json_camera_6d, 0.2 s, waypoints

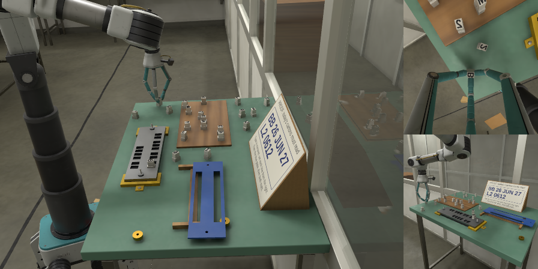R -182 -148 1546, 5 86 50, -84 30 -44, 12, tips 0 -15 199, 13 7 199, -6 4 196. Base. Camera 680, -5 -86 -50
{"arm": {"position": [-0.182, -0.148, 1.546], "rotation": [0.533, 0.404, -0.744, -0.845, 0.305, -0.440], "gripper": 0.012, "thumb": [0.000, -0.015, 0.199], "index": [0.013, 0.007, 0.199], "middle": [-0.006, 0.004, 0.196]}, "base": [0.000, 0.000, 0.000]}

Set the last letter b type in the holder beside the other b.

{"arm": {"position": [-0.181, -0.167, 1.497], "rotation": [0.466, 0.420, -0.779, -0.883, 0.274, -0.381], "gripper": 0.000, "thumb": [0.000, -0.006, 0.196], "index": [0.003, -0.005, 0.195], "middle": [-0.003, 0.002, 0.195]}, "base": [0.000, 0.000, 0.000]}
